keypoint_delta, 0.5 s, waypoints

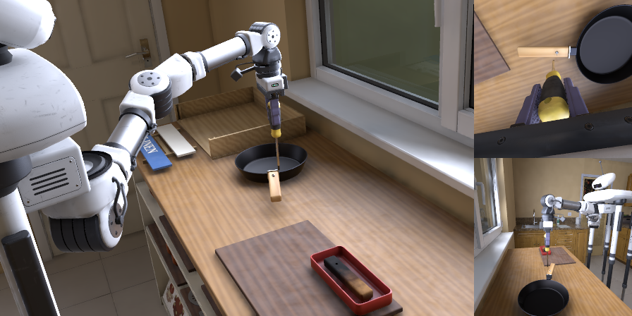R 35 518 1415, 1 100 -1, -21 1 98, 33. Base. Camera 760, -5 40 91, 99 12 0

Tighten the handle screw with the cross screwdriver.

R502501507501500513495500492 B500500500
